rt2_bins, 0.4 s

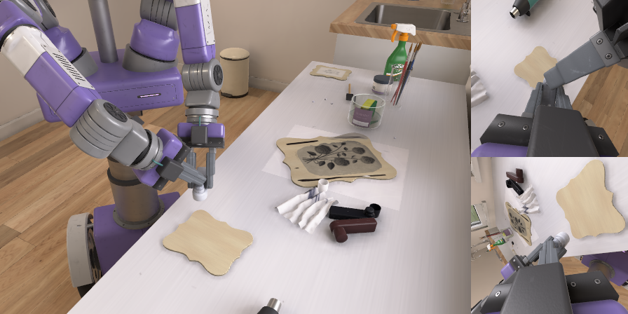R 542 136 898, -18 68 -71, 18 -69 -70, 0. L 520 146 866, 54 -19 -82, -34 -94 0, 28. Camera 1103 30 1332, -79 26 -56, 31 95 0

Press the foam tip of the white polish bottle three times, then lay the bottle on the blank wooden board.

0 128 128 122 128 128 128 255 128 128 128 128 128 128 254
